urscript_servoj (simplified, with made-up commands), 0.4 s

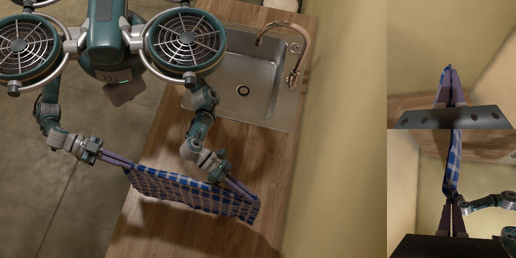R joints 48 15 -26 94 77 -63 -29, 443 48 354, 33 91 -25, -94 34 0, 3. L joints 65 31 -42 68 -14 -79 -94, 568 416 353, 62 74 -26, 78 -53 34, 3. Torso joints 716. Camera 873 231 1458, -44 2 -90, 5 100 0
right: servoj([0.8354, 0.2642, -0.4523, 1.6481, 1.3491, -1.1079, -0.5144])
right: rq_move(245)
left: servoj([1.1272, 0.5365, -0.7391, 1.1903, -0.2409, -1.3798, -1.6422])
left: rq_move(245)
set_torso([0.716])

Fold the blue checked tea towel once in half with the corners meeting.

right: servoj([0.8331, 0.2676, -0.4537, 1.6570, 1.3427, -1.1089, -0.5066])
right: rq_move(239)
left: servoj([1.1232, 0.5400, -0.7380, 1.1891, -0.2420, -1.3754, -1.6387])
left: rq_move(239)
